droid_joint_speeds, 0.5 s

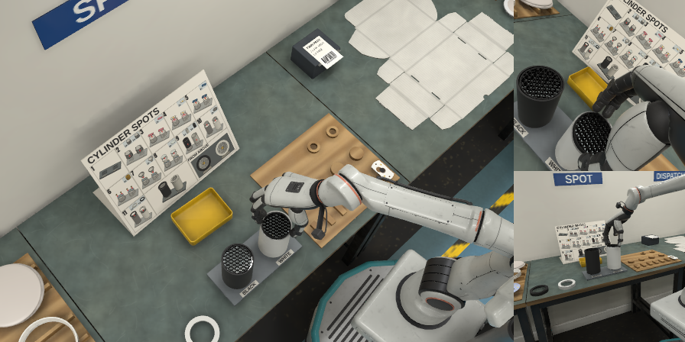R joints -19 -20 118 -10 52 -6, 487 190 170, -5 14 -99, 98 21 -2, 74, tips 21 19 177, 34 114 178, 10 115 177, -14 61 80, -31 59 73. Torso joints 323. Base. Camera 214 678 1566, 26 -36 -89, -76 -65 4

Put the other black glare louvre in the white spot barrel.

[0.00, 0.00, -0.04, -0.01, 0.05, -0.01, 0.41, 0.000, -0.003, 0.000, 0.000, 0.005, 0.000, -0.001, 0.008, 0.000, 0.000, -0.002, 0.008, -0.002, 0.000, 0.005, 0.000, 0.000, 0.000, 0.000]
